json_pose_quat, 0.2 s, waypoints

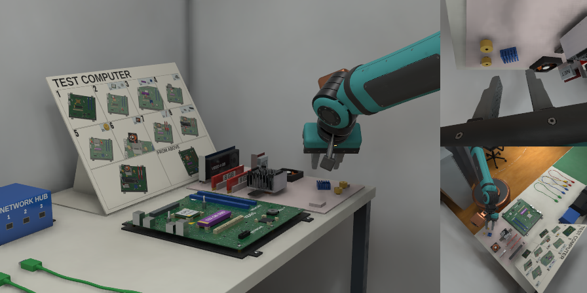R 764 -65 68, 62 -33 -71, 48 88 0, 35. Camera -272 720 388, 87 -45 -22, -46 -89 -1
{"arm": {"position": [0.764, -0.065, 0.068], "rotation": [0.370, 0.227, 0.896, -0.092], "gripper": 0.035}}

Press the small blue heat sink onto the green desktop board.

{"arm": {"position": [0.763, -0.068, 0.066], "rotation": [0.370, 0.233, 0.894, -0.098]}}
